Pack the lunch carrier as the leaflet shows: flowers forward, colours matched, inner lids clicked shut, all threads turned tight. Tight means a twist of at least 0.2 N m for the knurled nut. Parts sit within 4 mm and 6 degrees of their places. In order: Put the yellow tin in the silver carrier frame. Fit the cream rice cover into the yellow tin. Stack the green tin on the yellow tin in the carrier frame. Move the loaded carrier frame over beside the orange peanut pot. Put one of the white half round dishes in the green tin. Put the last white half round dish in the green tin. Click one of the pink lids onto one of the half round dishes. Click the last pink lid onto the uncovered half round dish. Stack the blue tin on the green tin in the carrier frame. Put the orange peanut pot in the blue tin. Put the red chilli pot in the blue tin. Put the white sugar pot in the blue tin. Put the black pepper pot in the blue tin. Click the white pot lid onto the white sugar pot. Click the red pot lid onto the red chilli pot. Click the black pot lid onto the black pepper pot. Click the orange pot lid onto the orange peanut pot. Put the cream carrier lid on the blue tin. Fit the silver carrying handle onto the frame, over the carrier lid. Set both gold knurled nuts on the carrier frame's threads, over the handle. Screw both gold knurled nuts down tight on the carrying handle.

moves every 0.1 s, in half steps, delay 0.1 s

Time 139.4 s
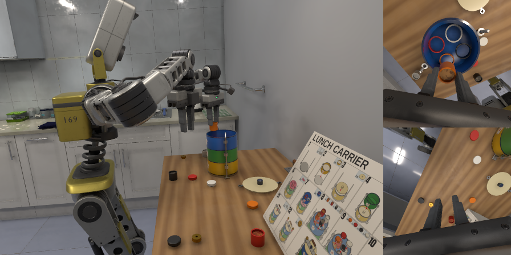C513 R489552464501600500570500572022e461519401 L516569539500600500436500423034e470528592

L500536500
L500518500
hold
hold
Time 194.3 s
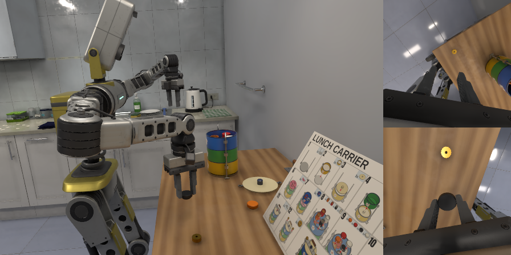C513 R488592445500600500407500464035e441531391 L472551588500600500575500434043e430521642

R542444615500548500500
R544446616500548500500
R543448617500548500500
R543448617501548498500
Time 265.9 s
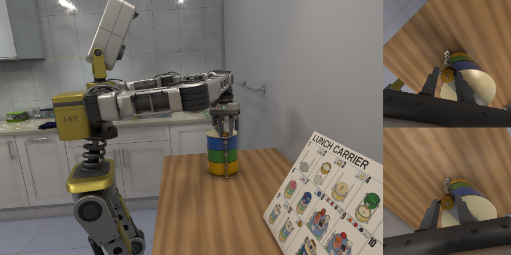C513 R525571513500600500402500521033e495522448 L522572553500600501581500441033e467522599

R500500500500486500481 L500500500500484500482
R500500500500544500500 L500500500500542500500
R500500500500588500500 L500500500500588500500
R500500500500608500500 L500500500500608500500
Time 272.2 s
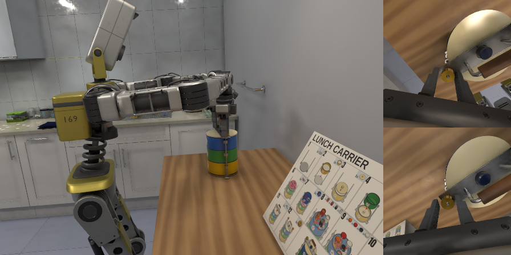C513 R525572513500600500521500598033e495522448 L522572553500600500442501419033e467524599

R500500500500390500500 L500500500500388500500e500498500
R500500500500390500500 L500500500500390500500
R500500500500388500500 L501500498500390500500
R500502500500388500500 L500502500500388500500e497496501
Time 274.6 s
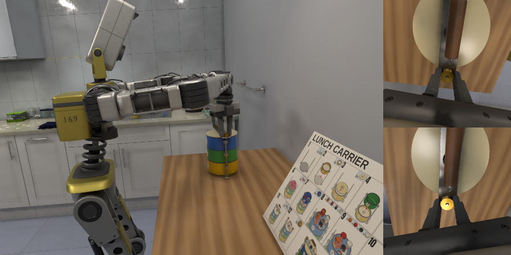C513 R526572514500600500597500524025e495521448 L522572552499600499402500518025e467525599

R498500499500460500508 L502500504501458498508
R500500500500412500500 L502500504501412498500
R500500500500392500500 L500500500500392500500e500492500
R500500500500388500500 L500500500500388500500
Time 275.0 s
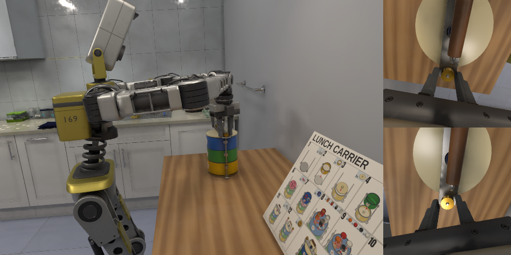C513 R525572514500600500587500550033e495521448 L522572553500600500401500490033e467525599

R500500500500388500500 L500500500500388500500
R500500500500388500500 L500500500500388500500
R500500500500388500500 L500500500500388500500
R500500500500390500500 L500500500500390500500e501494498
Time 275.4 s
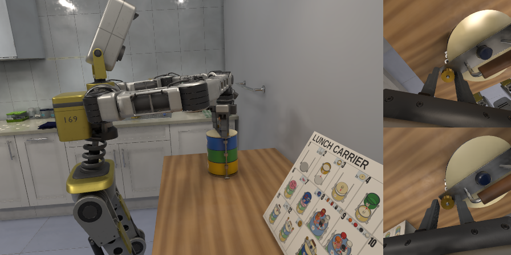C513 R525572513500600500510500599033e495523448 L522572553500600500450501413033e467525599

R500500500501390498500 L500500500499390502500
R500500500501388498500 L500498500498388499500
R500500500500388500500 L500500500500388500500
R500500500500396500500 L500500500500396500500e501498498
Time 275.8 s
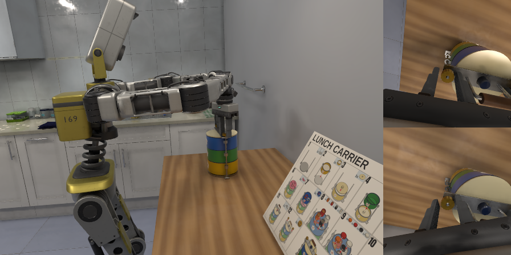C513 R525572513500600500441500581033e495523448 L522572553500600500521500402033e467524599

R500500500500436500500 L500500500500436500500
R500500500500484500481 L500500500500484500482
R500500500500542500500 L500500500500542500500
R500500500500590500500 L500500500500590500500
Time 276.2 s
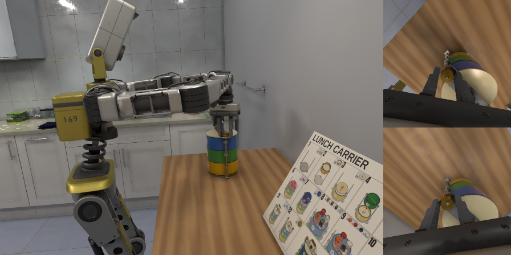C513 R525572514500600500412500548025e495524448 L522572553500600500561500421025e467524598

R500500500500610500500e500490500 L500500500500610500500e500498500
R500500500500612500500 L499500502500612500500
R503500499500614500500 L499500502500612500500
R503500499500608500500 L499500502500604500500
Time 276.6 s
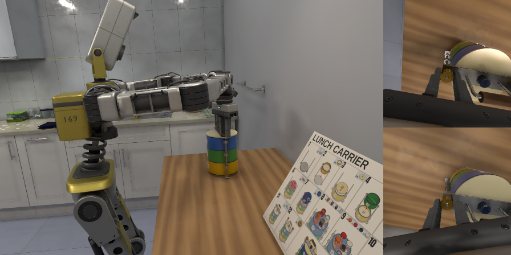C513 R525572514500600500462500593025e495522448 L522572552500600500496500400025e467524599

R501500498500568500500 L501500503500568500500
R501500498500526500500
hold
hold
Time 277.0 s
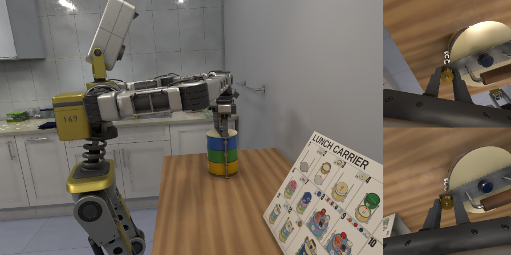C513 R525572514500600501513499599024e495522448 L522572552500600499449499414024e467525599

R501500498498516499500 L499500502502518501500e496492502
R501500498498532499500 L499500502502534501500
R501500498500538500500 L499500502502540501500
R501500498500540500500 L499500502500540500500
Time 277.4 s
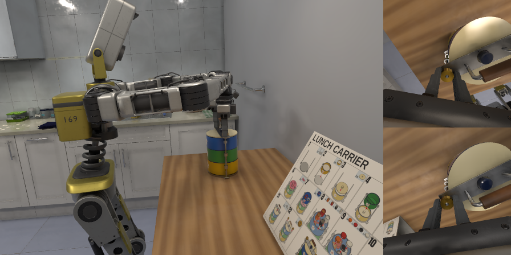C513 R525572514500600500526500597024e495522448 L522572552500600500437500422025e467524599

R501500498500540500500 L500500500501538498500
R501500498500538500500 L500500500501536498500
R500500500500524500500 L498500499500524500500
R500500500
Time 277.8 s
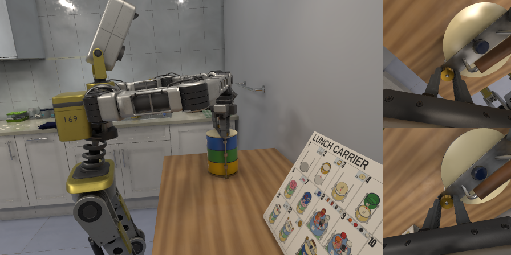C513 R526572513501600500551499586025e495522448 L522572553501600500419500442025e467524599

hold
L499500497
R500500500500502500511 L499500497500500500512
hold
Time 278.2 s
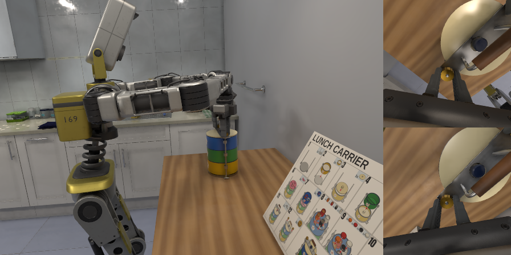C513 R526572513501600500552500586025e495522448 L522572553500600500418500443024e467524599

hold
hold
R499498502 L502498501
R500488500 L500488500
R500472500 L499472502
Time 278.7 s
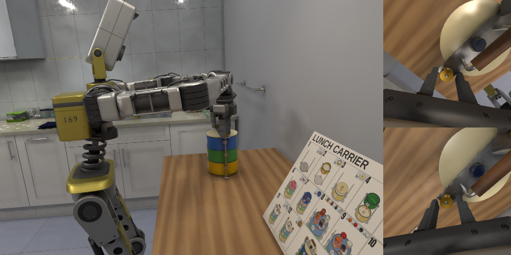C513 R525572514500600500552500585036e495522448 L522572553500600500418500443036e467524599

R498448499 L493452505
R494432494 L484438512
R480430475 L460438530500498500500e479468541
R465438449 L434446550e461472570
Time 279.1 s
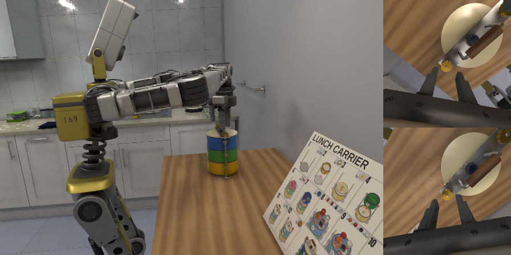C513 R525560512501600500552499585036e494516446 L520561554501600500418500443036e465518603

R447452425499502502500 L415458566500498500500e447482587
R434468411499504502500e461488408 L405470572499496502500e428474595
R429482403 L399480573e419478592
R427492399499504502500 L398486575501496503500
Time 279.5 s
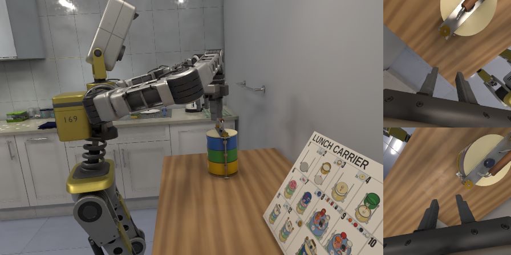C513 R512550496501600500554499584036e486513427 L501552569501600500419501441036e450513623

R425500398 L397494577
R428504400499504502500 L397498577501496503500
R434506411 L397498577
R444508426 L401500574500496500500
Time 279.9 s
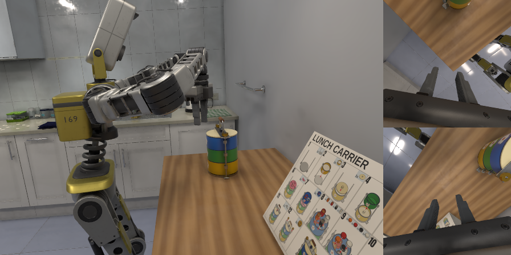C513 R497550474501600500556499583036e471517408 L479551585501600500421500439036e429516638

R461508447499502502500 L410504568
R477506468 L423506557501498503500
R488502484 L446504540
L469504526
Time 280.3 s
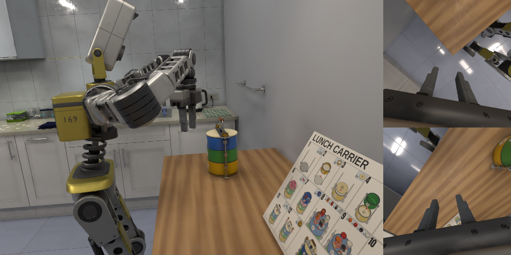C513 R489551464500600500557500582036e463520401 L461551598501600500422501437036e409520645

L486502513
hold
hold
hold
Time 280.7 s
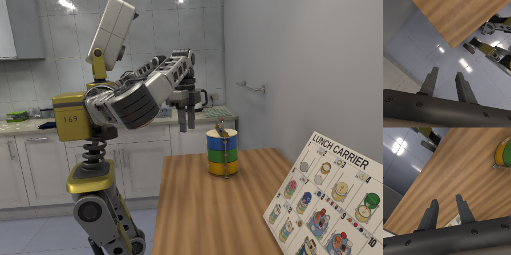C513 R489551464500600500557500582036e463520401 L458552601500600500422500438036e407521646

hold
hold
hold
hold
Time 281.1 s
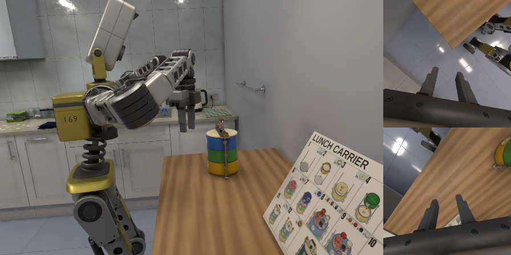C513 R489551464500600500557500582036e463520401 L458552601500600500422500437036e407521646

hold
hold
hold
hold
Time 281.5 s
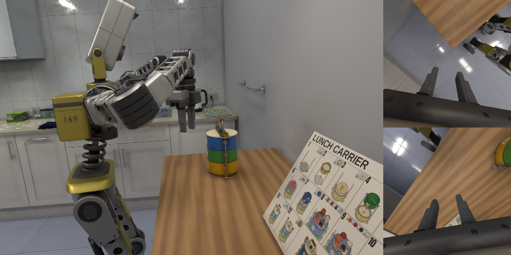C513 R489551464500600500557500582036e463520401 L458552601500600500422500437036e407521646

done
